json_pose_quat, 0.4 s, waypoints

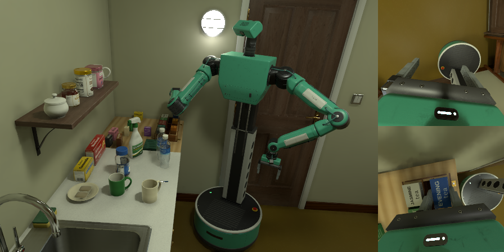R 16 -554 1014, -31 -15 -94, -46 89 0, 41. L 289 300 882, 0 0 -100, 0 -100 0, 110. Base. Camera 1778 488 1804, -81 -42 -41, -48 87 6
{"right": {"position": [0.016, -0.554, 1.014], "rotation": [0.170, 0.231, -0.957, 0.040], "gripper": 0.041}, "left": {"position": [0.289, 0.300, 0.882], "rotation": [0.000, -1.000, 0.000, 0.001], "gripper": 0.110}, "base": [0.000, 0.000, 0.000]}

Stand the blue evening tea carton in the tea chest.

{"right": {"position": [0.016, -0.553, 1.009], "gripper": 0.033}}
